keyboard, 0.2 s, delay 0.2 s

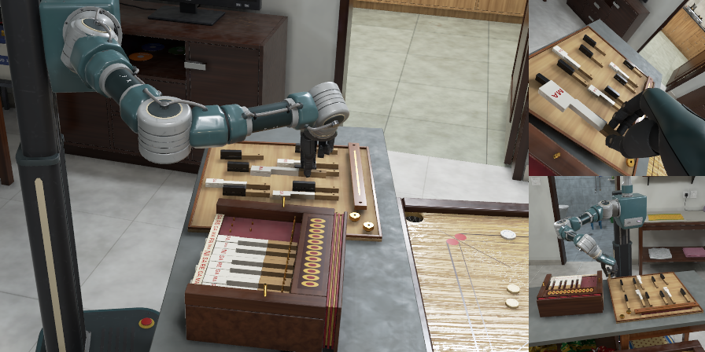R 113 772 1419, -3 100 -1, -1 1 100, 7, tips 15 38 125, 21 62 126, 4 59 125, -10 41 66, -21 39 60. Base. Camera 960, 1 49 87, 100 -2 0

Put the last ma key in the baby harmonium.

> a18 f1 s42 e1 j1 x7
